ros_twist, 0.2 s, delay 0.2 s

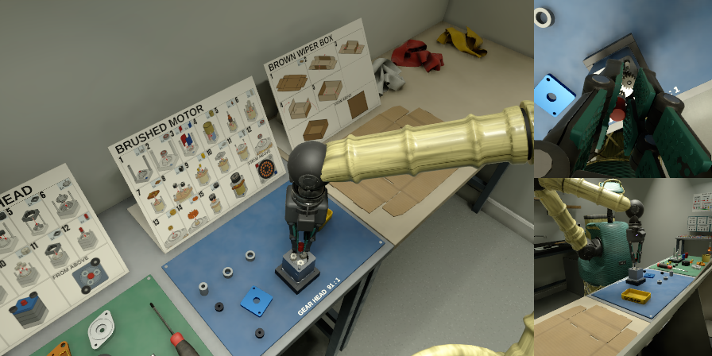R 547 -134 135, 1 0 -100, -45 -89 -1, 13. Camera 113 147 890, 61 -28 -74, -40 -92 1

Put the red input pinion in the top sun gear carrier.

twist: {linear: {x: -0.001, y: -0.001, z: -0.041}, angular: {x: 0.00, y: 0.00, z: 0.00}}
gripper: {position: 0.009}
